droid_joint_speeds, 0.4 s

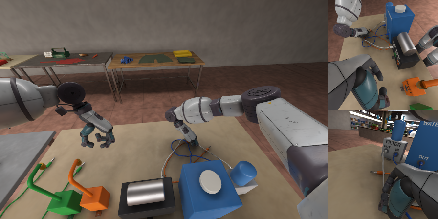R joints 88 29 -116 81 94 -103 -135, 576 -265 842, 5 -39 -92, -96 -28 7, 0, tips 25 47 131, 27 72 135, 9 55 83. L joints 108 63 -109 118 110 -74 -22, 448 256 1075, -40 32 -86, -14 90 41, 10, tips 24 -37 133, 26 -80 135, 9 -54 93. Torso joints 558. Base. Camera 125 -10 1547, 75 -9 -65, -11 -99 0

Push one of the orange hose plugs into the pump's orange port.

[0.00, 0.00, 0.00, 0.00, 0.00, 0.00, 0.00, 1.00, 0.000, 0.012, -0.003, 0.002, -0.010, -0.004, 0.000, 0.003, -0.005, 0.00, 0.00, 0.00, 0.00, 0.00, 0.00, 0.00, 0.92, 0.000, 0.000, 0.000, 0.000, 0.000, 0.000, 0.000, 0.000, 0.000, 0.000, 0.000, 0.000, 0.000]
